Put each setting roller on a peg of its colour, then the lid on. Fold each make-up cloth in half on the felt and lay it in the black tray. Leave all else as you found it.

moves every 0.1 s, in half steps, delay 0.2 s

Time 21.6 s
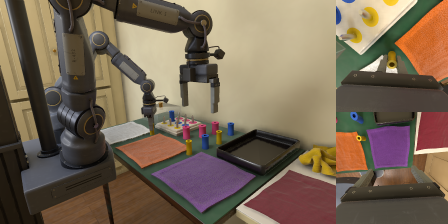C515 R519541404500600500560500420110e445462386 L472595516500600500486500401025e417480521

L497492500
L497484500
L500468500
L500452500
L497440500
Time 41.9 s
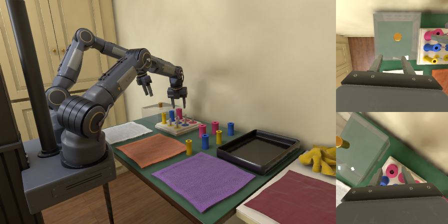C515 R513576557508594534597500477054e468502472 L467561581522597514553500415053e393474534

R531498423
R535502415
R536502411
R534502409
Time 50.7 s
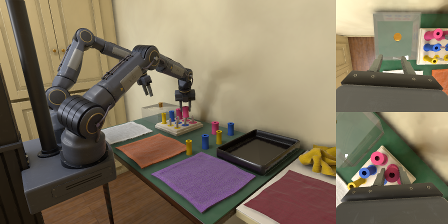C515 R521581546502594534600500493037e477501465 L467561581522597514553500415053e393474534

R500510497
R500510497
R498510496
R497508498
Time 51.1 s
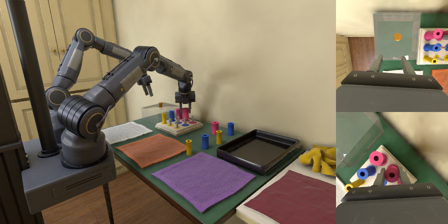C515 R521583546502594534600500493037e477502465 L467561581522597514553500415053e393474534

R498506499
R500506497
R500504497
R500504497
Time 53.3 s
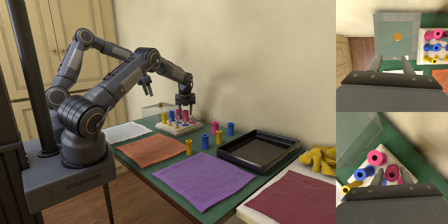C515 R521585546502594534600500493048e477503466 L467561581522597514553500415053e393474534

R505446491
R517458475
R531478458500502500503
R546494442
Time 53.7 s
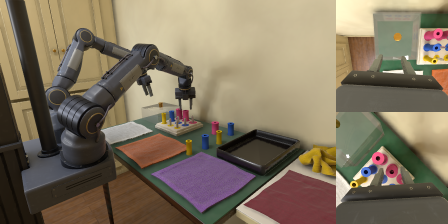C515 R522576545502594534600500493048e476499464 L467561581522597514553500415053e393474534

R555500434500502500500
R559502429500502500500
R559502429500504500505
R558502431
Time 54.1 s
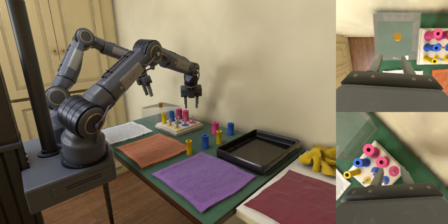C515 R530573535503594534600500492048e480496457 L467561581522597514553500415053e393474534

R557502428500504500500
R554502433
R555502434
R546508445500502500500
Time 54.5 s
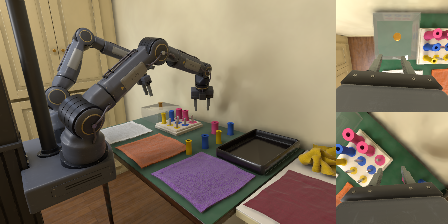C515 R543574521503594534599500490053e487495449 L467561581522597514553500415053e393474534

R536514455
R522526469
R515538478
R506546489
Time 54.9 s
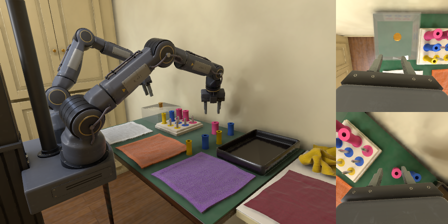C515 R553576509504594534599500488053e492497443 L467561581522597514553500415053e393474534

R502548494
R498546499
R498546499
R498538499
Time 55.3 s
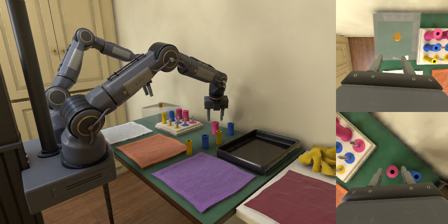C515 R555585507504594534599500488053e494501442 L467561581522597514553500415053e393474534

R498524499
R497510500
hold
R498500499
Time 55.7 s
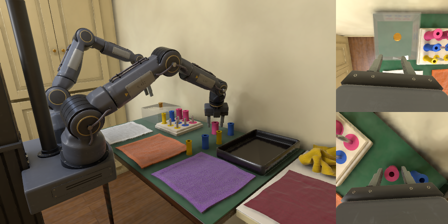C515 R555593507504594534599500488053e496505443 L467561581522597514553500415053e393474534

R498498499501502498497
hold
R498496499500500500500
hold
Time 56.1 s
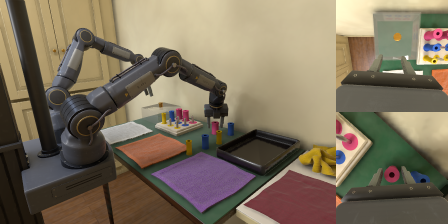C515 R555594507505594534599500487053e496505443 L467561581522597514553500415053e393474534

hold
R498498499500500500497
hold
R498498499500500500497
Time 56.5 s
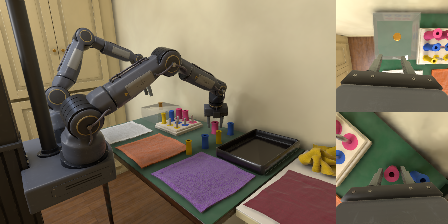C515 R555594507504594534599500488050e496505443 L467561581522597514553500415053e393474534

hold
R498498499500500500497
hold
R498498499500500500497
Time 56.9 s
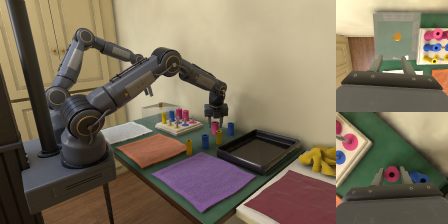C515 R555594507504594534599500488044e496505443 L467561581522597514553500415053e393474534

hold
R498498499501500498497
hold
R498498499500500500497
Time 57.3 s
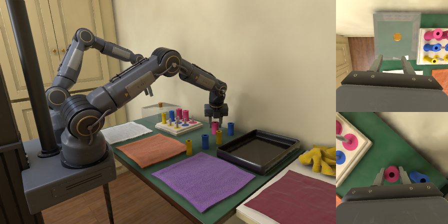C515 R555594507504594534599500488038e496505443 L467561581522597514553500415053e393474534

hold
hold
hold
hold
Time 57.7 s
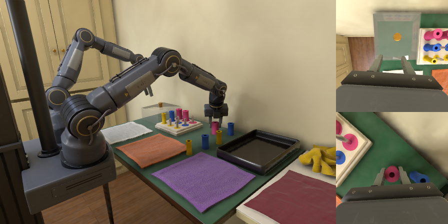C515 R555594507504594534599500488036e496505443 L467561581522597514553500415053e393474534

R498492499
R498484499
R498468499
R498454499
R498442499e485478503
R498434499
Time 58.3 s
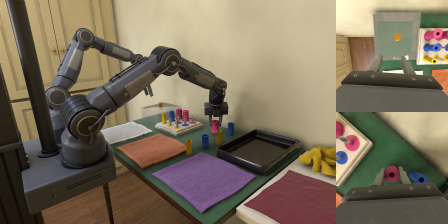C515 R555591507504594534599500488036e496504443 L467561581522597514553500415053e393474534

R497432500
R495434503
R482442516
R468454531500498500500
